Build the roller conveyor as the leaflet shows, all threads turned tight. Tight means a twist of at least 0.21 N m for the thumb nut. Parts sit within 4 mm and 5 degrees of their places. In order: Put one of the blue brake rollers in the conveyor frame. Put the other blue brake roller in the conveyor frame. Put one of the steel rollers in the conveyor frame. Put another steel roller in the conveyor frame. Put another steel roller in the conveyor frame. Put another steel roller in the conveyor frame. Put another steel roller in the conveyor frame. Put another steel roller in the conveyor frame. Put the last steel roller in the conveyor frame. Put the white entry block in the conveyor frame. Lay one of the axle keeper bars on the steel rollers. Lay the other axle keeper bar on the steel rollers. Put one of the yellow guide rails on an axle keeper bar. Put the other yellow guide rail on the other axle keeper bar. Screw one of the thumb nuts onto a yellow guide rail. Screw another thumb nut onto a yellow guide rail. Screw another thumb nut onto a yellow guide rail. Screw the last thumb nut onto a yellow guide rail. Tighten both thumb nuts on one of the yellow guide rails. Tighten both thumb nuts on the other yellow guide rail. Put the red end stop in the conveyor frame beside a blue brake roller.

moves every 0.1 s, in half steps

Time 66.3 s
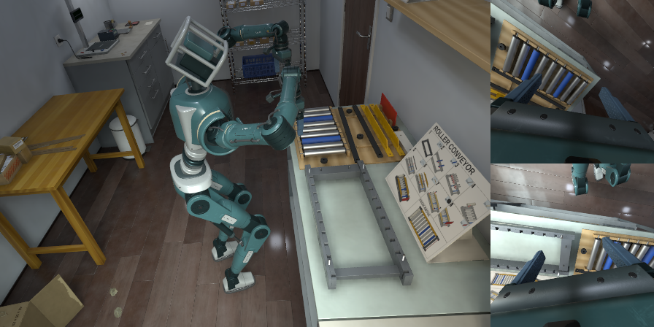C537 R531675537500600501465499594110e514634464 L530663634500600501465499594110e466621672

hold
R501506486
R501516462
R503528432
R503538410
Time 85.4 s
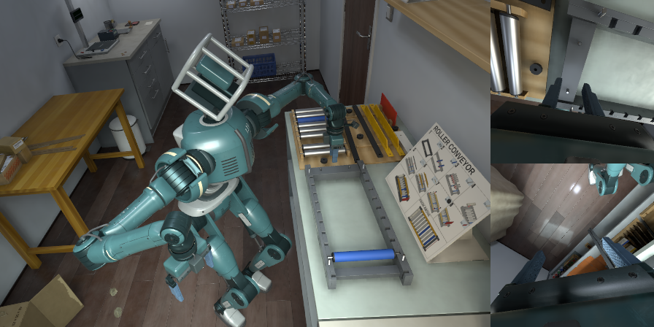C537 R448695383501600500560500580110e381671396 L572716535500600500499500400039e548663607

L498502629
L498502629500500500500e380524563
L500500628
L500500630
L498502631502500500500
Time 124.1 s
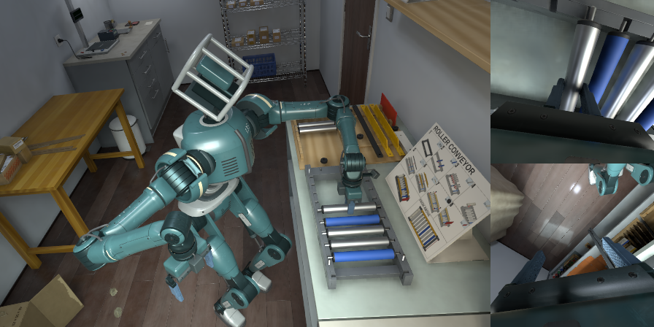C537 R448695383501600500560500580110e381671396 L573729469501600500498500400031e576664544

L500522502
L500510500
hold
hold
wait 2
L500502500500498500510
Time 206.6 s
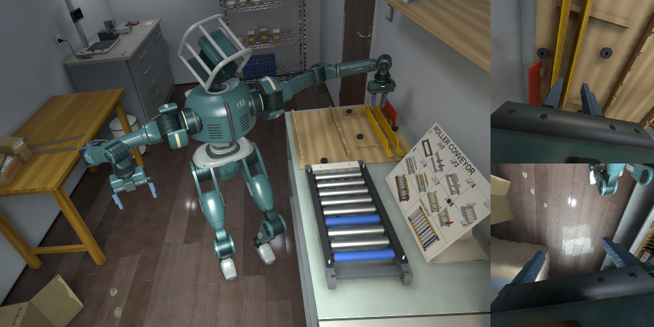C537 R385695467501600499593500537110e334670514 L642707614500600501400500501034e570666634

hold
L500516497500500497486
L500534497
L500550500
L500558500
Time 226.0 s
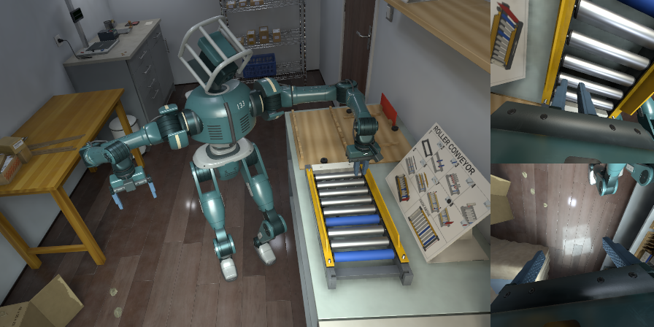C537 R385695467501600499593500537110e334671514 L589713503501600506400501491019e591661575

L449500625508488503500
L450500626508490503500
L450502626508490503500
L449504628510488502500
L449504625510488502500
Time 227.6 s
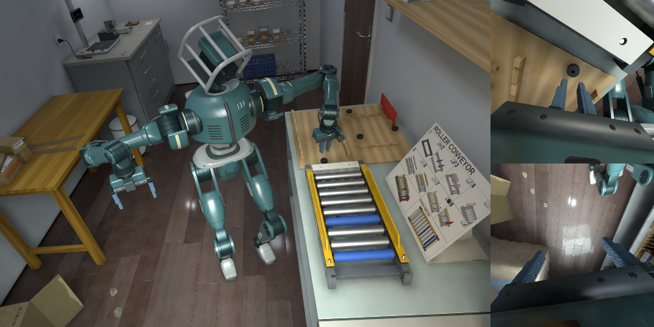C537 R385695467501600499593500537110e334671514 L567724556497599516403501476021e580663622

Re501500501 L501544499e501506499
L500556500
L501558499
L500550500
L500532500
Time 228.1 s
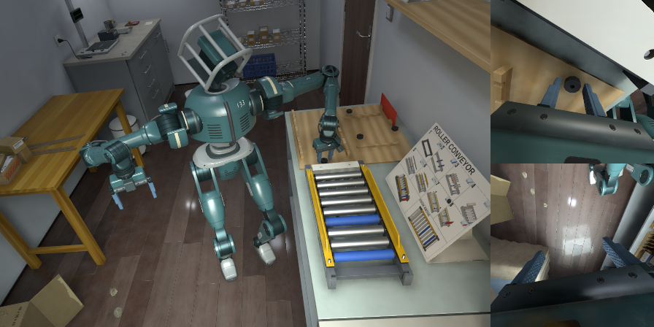C537 R385695467501600499593500537110e334671514 L567738556496599516403501475041e581663620

L500516500
L500506500
hold
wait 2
L500500500500500500460
L500500500500500500460
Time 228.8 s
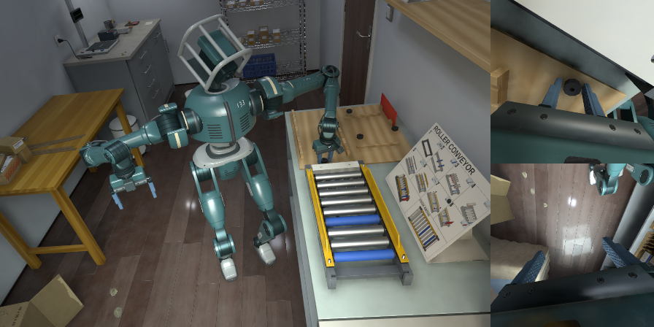C537 R385695467501600499593500537110e334671514 L567739556496599516403501475039e582663619

L500500500500500500461
hold
hold
hold
L500486500
L500464500
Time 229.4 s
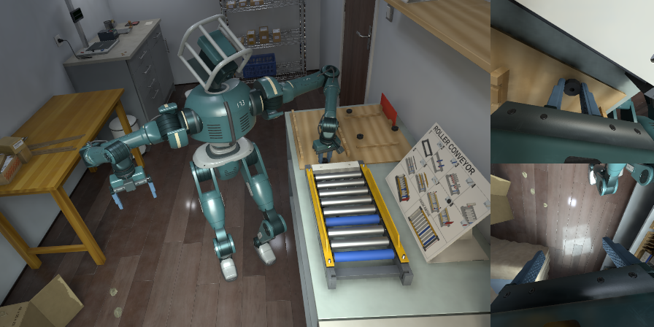C537 R385695467501600499593500537110e334671514 L567739556496599516403501475029e581663619

L500438500
L500416500
L502404487500506500500
L507404466501516501500
L504428436501530501500
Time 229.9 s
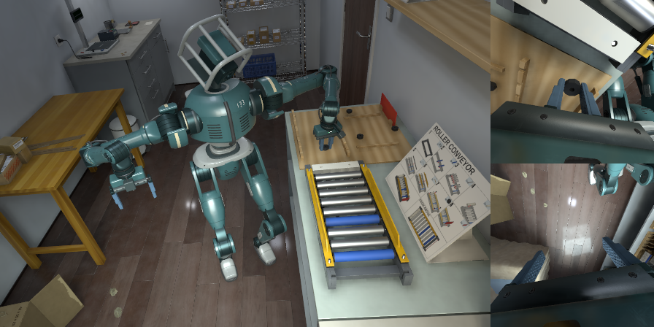C537 R385694467501600499593500537110e334671514 L568719555497599515403501478029e581663619

L492462408501546501500
L462490402501556499500
L429500416500558500500
L414502438499550499500
Re499500501 L420506454499540501500e507490401
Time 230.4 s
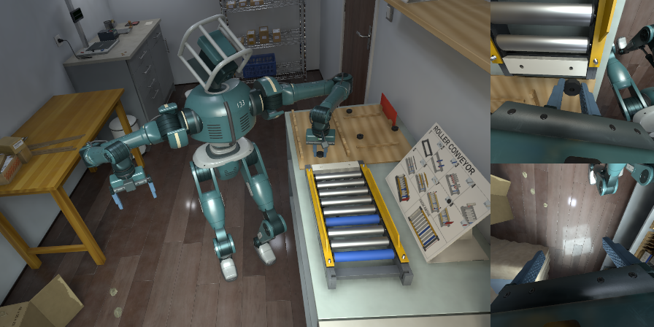C537 R385695467501600499593500537110e334671514 L556712532505599516403501525029e591662588

L438514467499530501500
L460518480500520500500
L478516490500510500500
L492510497
hold
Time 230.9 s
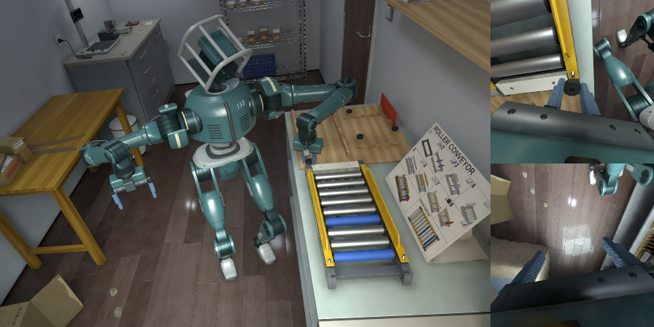C537 R385694467501600499593500537110e334671514 L546716527507599515409501541029e591661576

hold
hold
hold
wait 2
L500518497499500501500
L500536497
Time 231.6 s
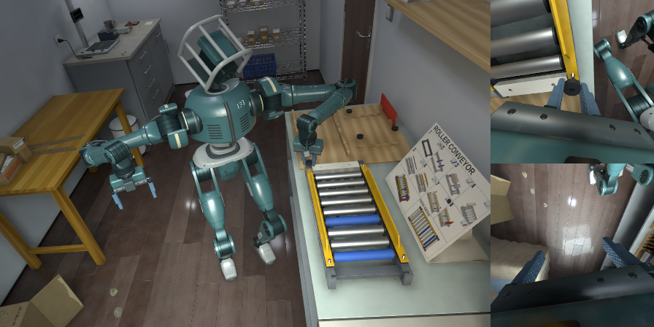C537 R385695467501600499593500537110e334671514 L546717527507599514409501540029e591661576

L500538497
L499528499499502501500
L500516500
hold
hold
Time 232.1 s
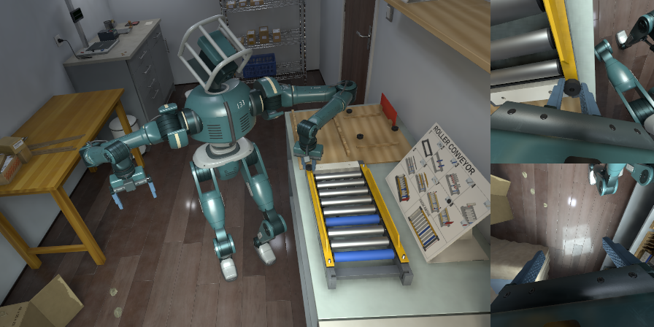C537 R385695467501600499593500537110e334671514 L546723527506599514409500541029e591664576

hold
hold
L501502499500500500513
hold
hold
L499498499
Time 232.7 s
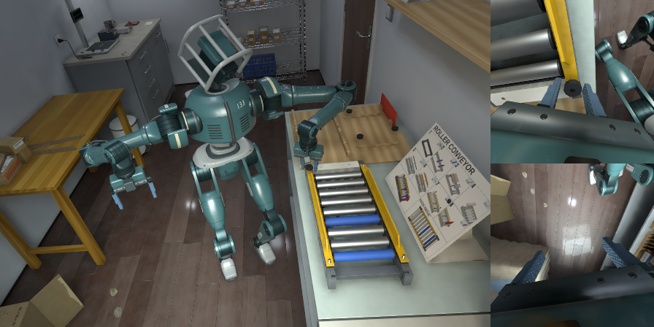C537 R385695467501600499593500537110e334671514 L546724527506599514409500541042e591664576

L501484501
L507462505
L526450520500502500500
L555450539500506500500
L579466558501508501500
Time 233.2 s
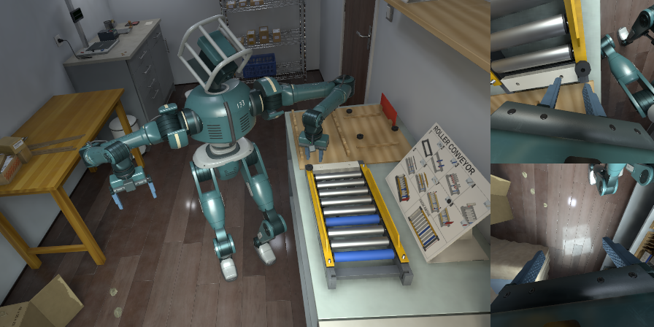C537 R385695467501600499593500537110e334671514 L554713532506599514410500544042e591662585

L597484568501508501500
L604498573500510500500
L608502574500510500500
L606502574501510499500e456510600
Re501504499 L608500574501510499500e453514586
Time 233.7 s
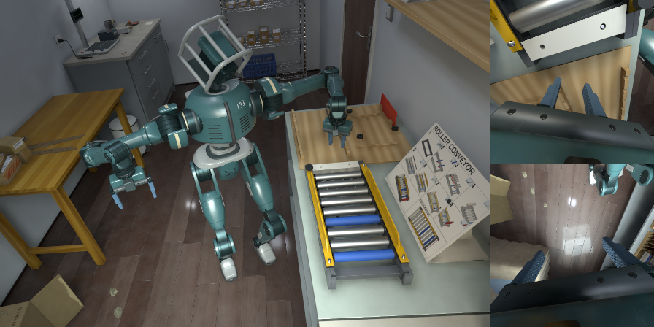C537 R385695467501600499593500537110e334671514 L579713550507599514413499550042e583663617

L608500574500510497500e457512572
Re500496500 L608502574499510499500e459506556
L607502573501510499500e470502541
L608500572501510499500e476504530
L610502573500512497500e482500522
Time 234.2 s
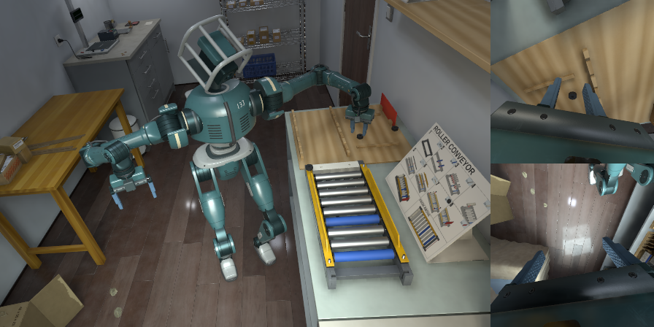C537 R385694467501600499593500537110e334671514 L610713571508599513419499558042e573665631

L610502573500512497500e490498512
L607500573501510499500e500498500
L607500570500510497500e509496492
L609500569500510497500e514500482
L610500570500510497500
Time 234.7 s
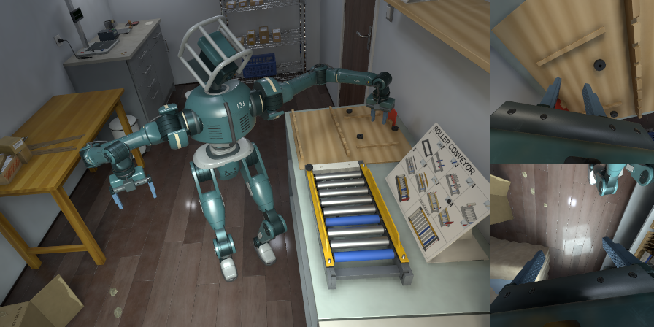C537 R385694467501600499593500537110e334671514 L638713591510599513424499565042e573665631

L611502569500510497500
L610506570502510496500
L596518561502510496500
L577540546501508499500
L554550529501506499500
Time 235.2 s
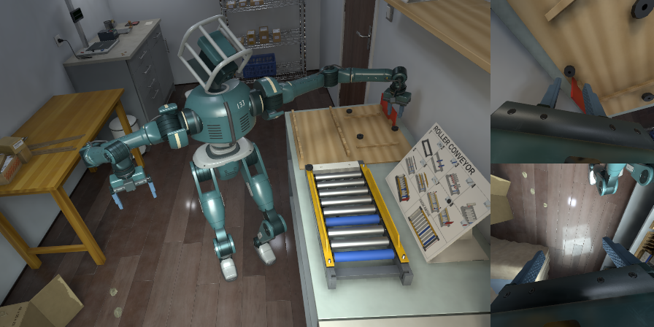C537 R385695467501600499593500537110e334671514 L662719608510599513429499571042e582663619

L529548511
L511532501
L504514499
hold
hold
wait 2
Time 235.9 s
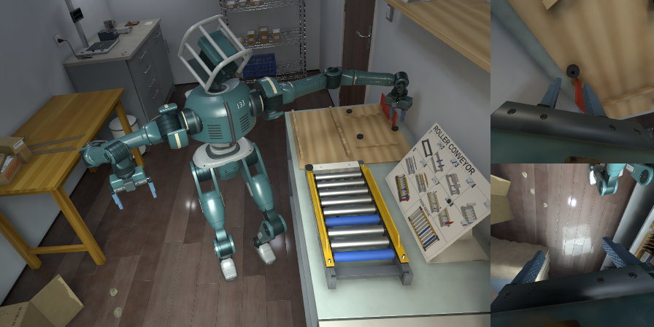C537 R385695467501600499593500537110e334671514 L665724609512599513430499571042e584663614

hold
hold
L499522499
L500544497499500499500
L501554499
L500554500
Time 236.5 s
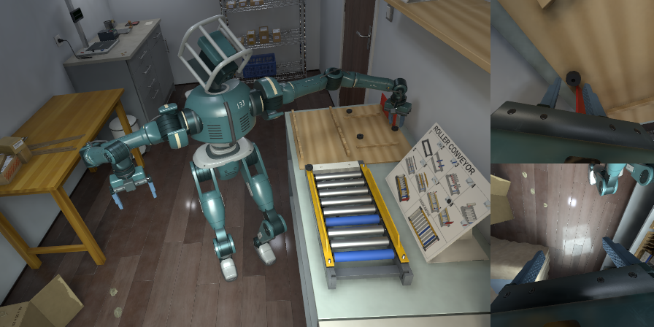C537 R385694467501600499593500537110e334671514 L665732608512599512430500572042e585664613

L500544500
L500532500
L500516500
hold
L500500500
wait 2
L500500500500500500460
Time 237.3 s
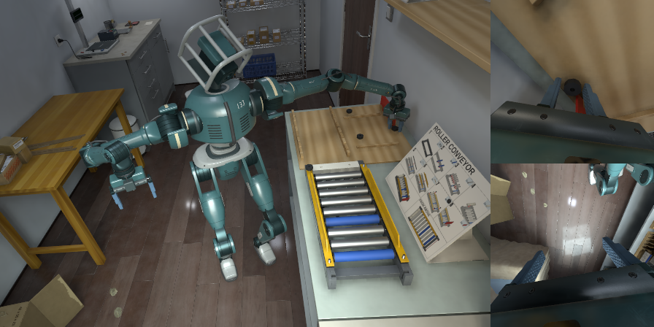C537 R385695467501600499593500537110e334671514 L664739609512599512430500572042e586665610

L500500500500500500460
L500500500500500500461
hold
hold
hold
L500486500
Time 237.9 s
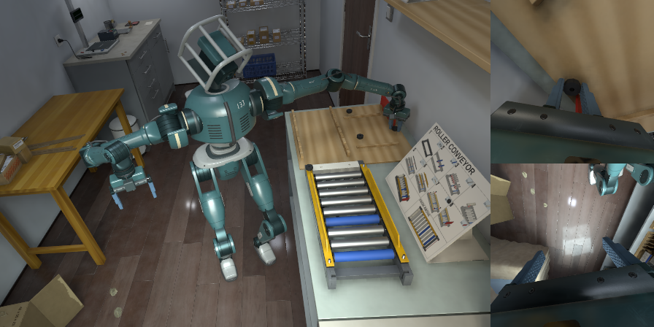C537 R385695467501600499593500537110e334671514 L664739609512599512430500572031e586665610

L500462500
L499432499
L499406499
Re501500499 L485402487501508501500e484502530
L461412463501520501500
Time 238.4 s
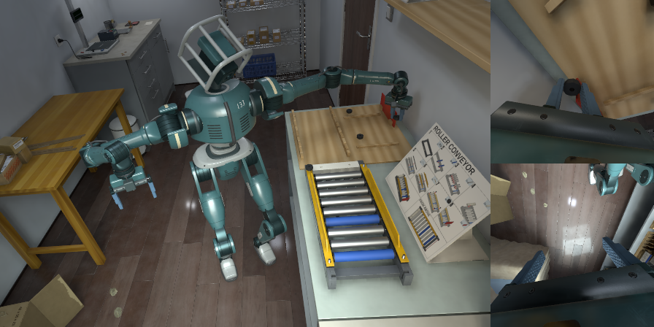C537 R385695467501600499593500537110e334671514 L664723608512599512430500572031e583663616

L438438438500532500500
L417468421500540500500
L408492411500544500500e468506545
L404502406500548503500e473512533
L404504406500548503500
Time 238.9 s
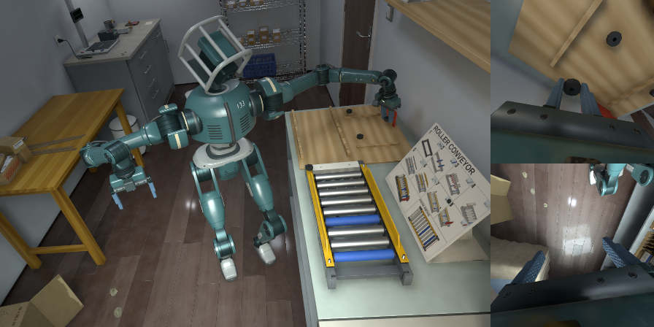C537 R385694467501600499593500537110e334671514 L643712587517598508461500592031e575665629

L404504406500548503500
L404504406500548503500
L408502402499548501500e508502490
L413502395499548501500e517506480
L420502391500548503500
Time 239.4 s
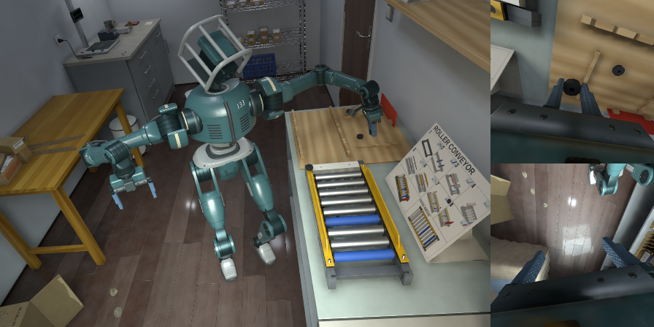C537 R385695467501600499593500537110e334671514 L620712562518598500503500600031e575665629

L429502386500548503500
L440502384500548500500
L453502389500544500500
L464506401500538500500
L475514422499528501500
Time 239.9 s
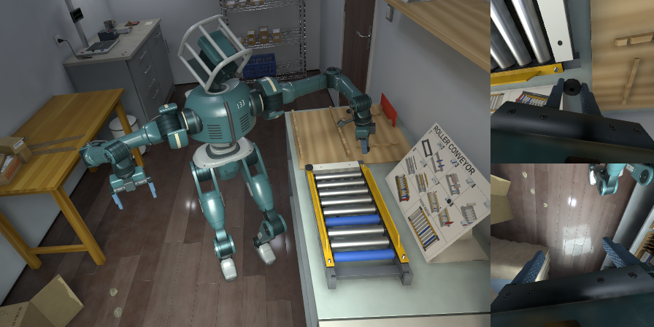C537 R385694467501600499593500537110e334671514 L606712535517598494540499592031e585663611

L484520450499518501500
L491518476500510500500
L496510490
hold
hold
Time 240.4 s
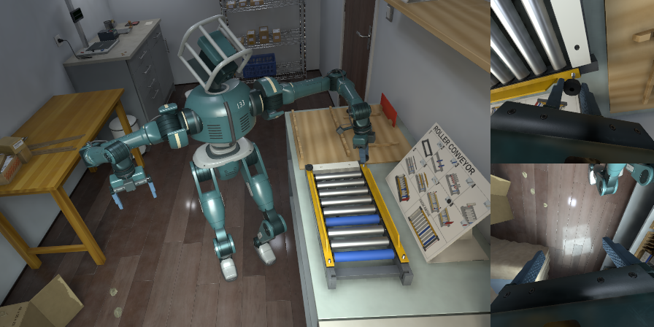C537 R385695467501600499593500537110e334671514 L602716526515598492551499586031e588663605

hold
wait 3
L500516503499500501500
L500532503
L500536503
L499528501
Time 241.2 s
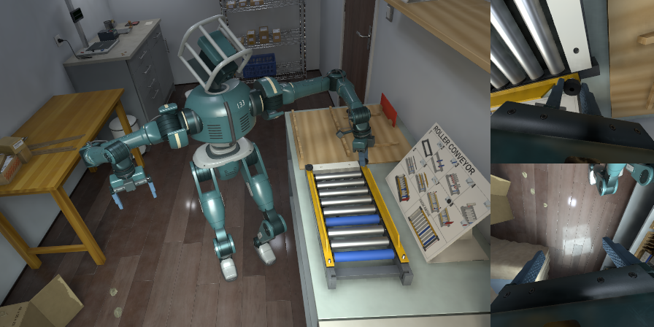C537 R385694467501600499593500537110e334671514 L602721526515599491551500586031e587663606

L500516500
hold
hold
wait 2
L500502500500500500511
hold
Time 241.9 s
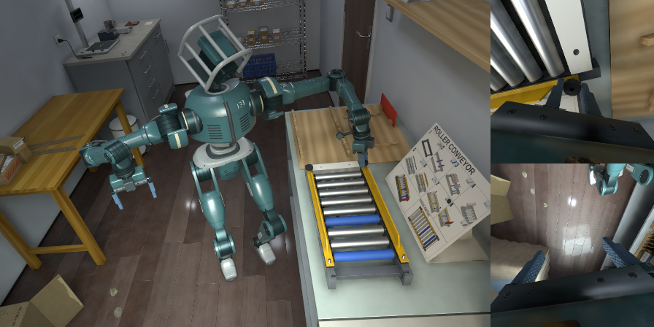C537 R385695467501600499593500537110e334671514 L602723526515599491551500586036e587663606

hold
hold
L501488504
L501466510500496500500
L504452531500488503500
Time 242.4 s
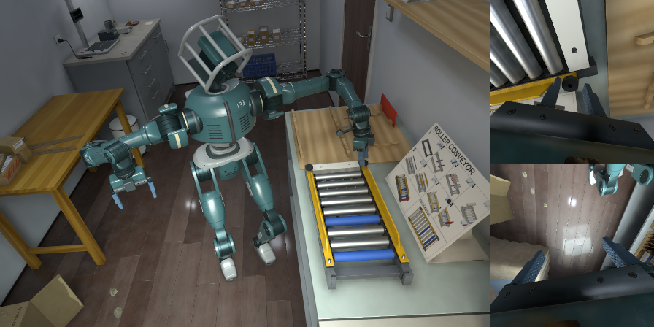C537 R385695467501600499593500537110e334671514 L602719528515599492549500587042e587663607

L508456566500478503500
L514472598501470504500e464506576
Re501504499 L516488615501464504500e453512586
L517498620501460504500e445516585
L517500623501460504500
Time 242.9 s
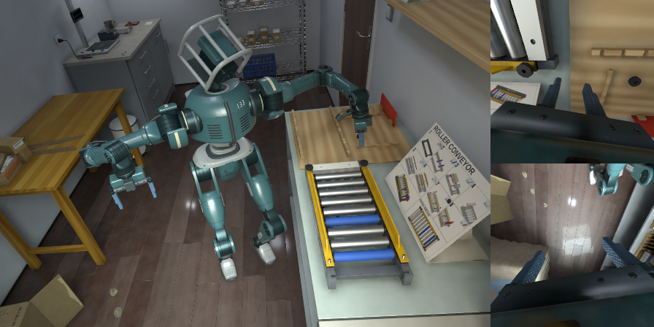C537 R385694467501600499593500537110e334671514 L606713552514599495524501597042e577665626

L517502625503460506500
L517500625501458504500
L517502623501458504500e432506562
Re499494501 L517502623501460504500e435510551
L517500623501460504500e439508542
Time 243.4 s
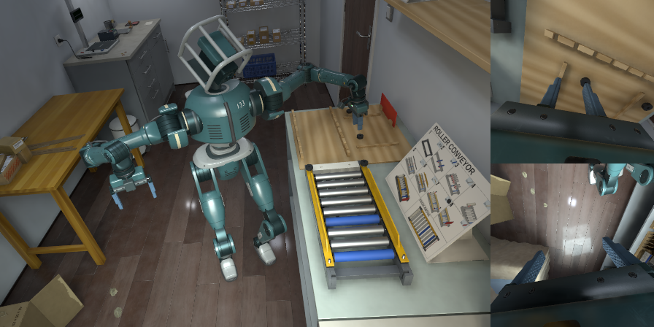C537 R385694467501600499593500537110e334671514 L611714588510600501483501598042e559667644

L517500623501460504500e440506538
L517502623500460506500e451500529
L517500623498460504500e456498523
L517498623500460503500e461498519
L517500623500460503500e471502513
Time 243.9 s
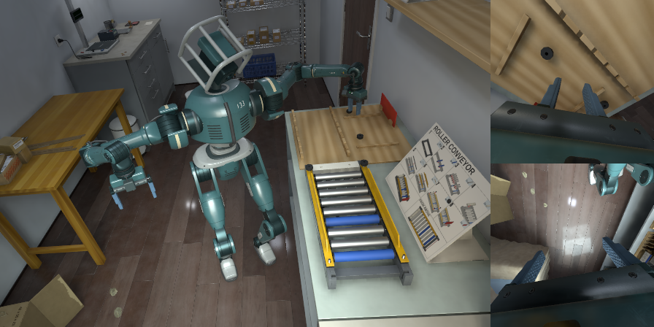C537 R385694467501600499593500537110e334671514 L615714621505600503448500585042e546667652

L518500621500460503500e478500509
L517502623497458503500e484496506
L517502620497460503500e499494501
L517506620500460503500e510498496
L516518604500466503500
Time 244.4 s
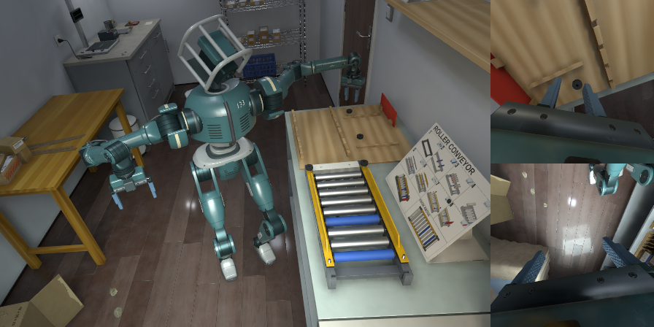C537 R385694467501600499593500537110e334670514 L620714653501600501420500560042e544667653

L513536583499472501500
L509546554500482500500
L506544527501492499500
L504530507501498499500
L503514500
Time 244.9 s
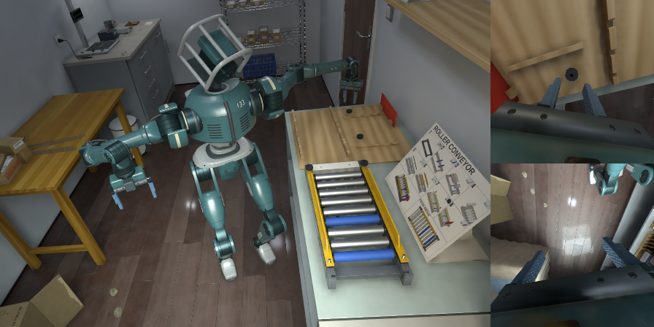C537 R385695467501600499593500537110e334670514 L621724663500600501414500551042e546670651

L501504499
hold
hold
hold
L501520499
L501542499501500501500
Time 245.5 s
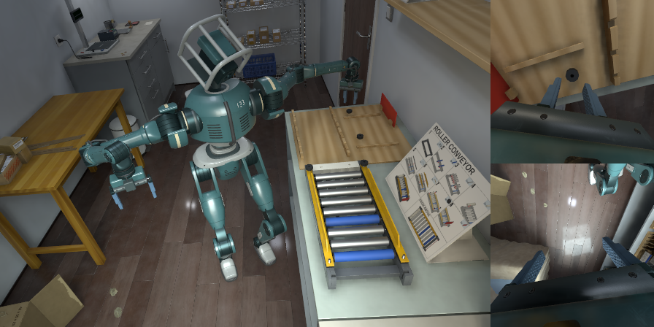C537 R385695467501600499593500537110e334670514 L621724663501600501414500551042e547670651

L501556499
L501556499e503528494
L500548500e506530495
L500534500
L500516500
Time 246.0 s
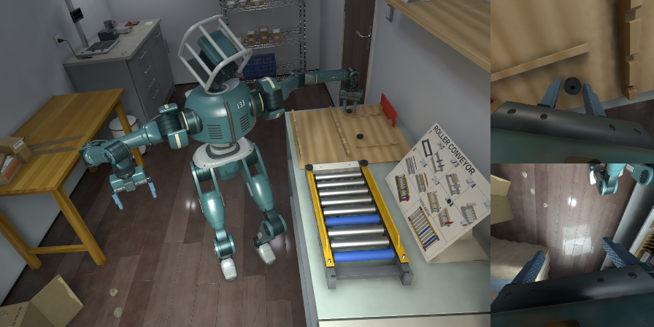C537 R385694467501600499593500537110e334670514 L622738663500600501414499551042e548677650

hold
hold
L500500500
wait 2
L500500500499500501460
L500500500499500501460
L500500500500500500460
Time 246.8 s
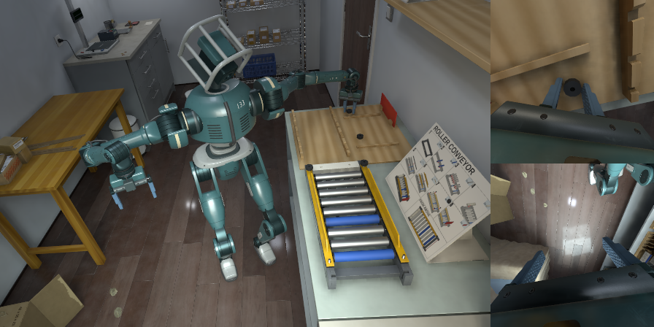C537 R385695467501600499593500537110e334670514 L622739663499600501414499551033e548677649

L500500500500500500467
hold
hold
L500488500
L500468500
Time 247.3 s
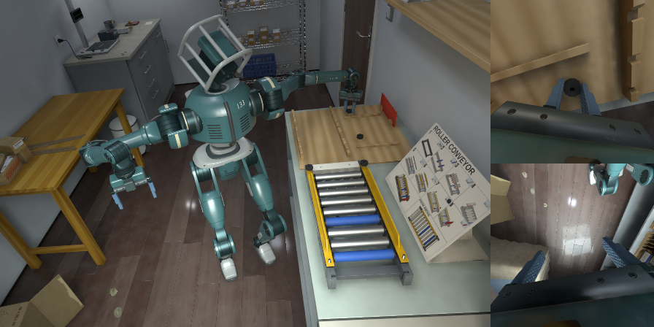C537 R385694467501600499593500537110e334670514 L622738663499600501414499551030e548676649

L500444500
L500424500
L500414500501500499500
L500414500e498468504
L500426500
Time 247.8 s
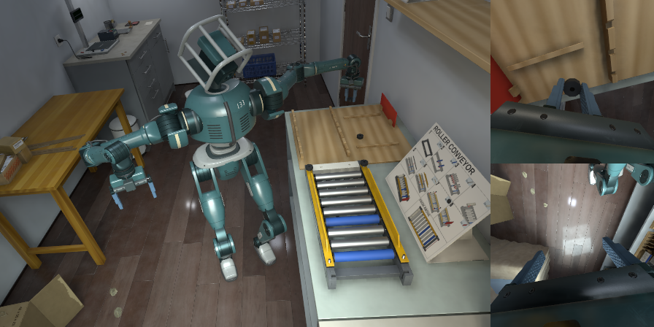C537 R385694467501600499593500537110e334670514 L622719663500600502414499551030e547667651

L501444499
L500464500
hold
hold
hold
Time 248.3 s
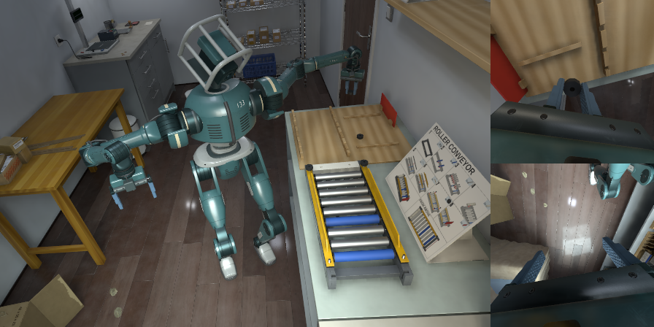C537 R385695467501600499593500537110e334670514 L622711663500600502414499551030e547664651

hold
B501499500
B506497502
B515492505
L500498497 B527486508
B537480511
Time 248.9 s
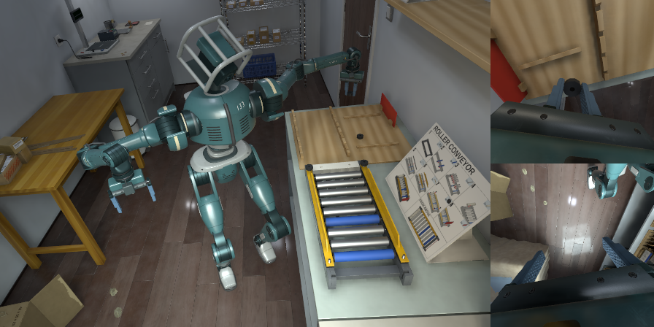C537 R385694460501600499592500538110e334670506 L620711659500600501413499550030e546664646

B546476514
B552472516
B556470517
B559469517
B558470517
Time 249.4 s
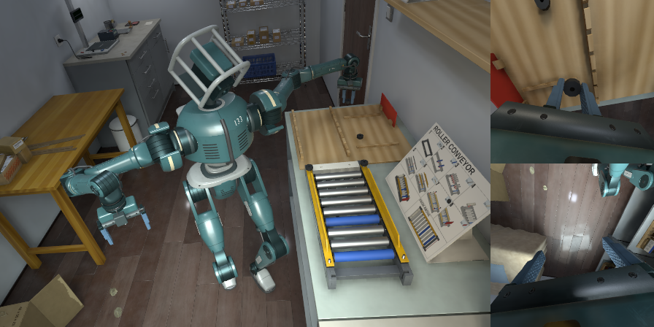C537 R389694429501600499590500543110e335670468 L612711639500600502411499545030e538664620

B556472517
B551474516
B544477513
B535481511
B524487508
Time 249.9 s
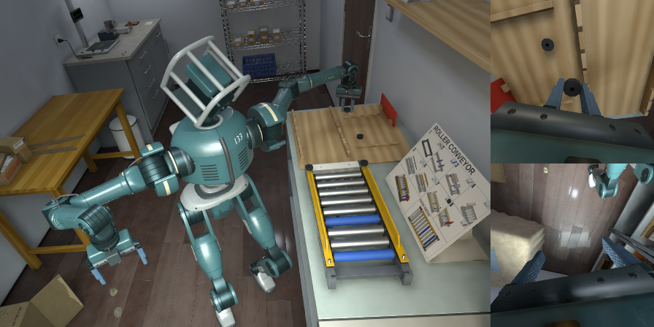C537 R394695394501600500588500548110e339670433 L606710617500600502408499540030e533664595

B513493504
hold
hold
hold
hold
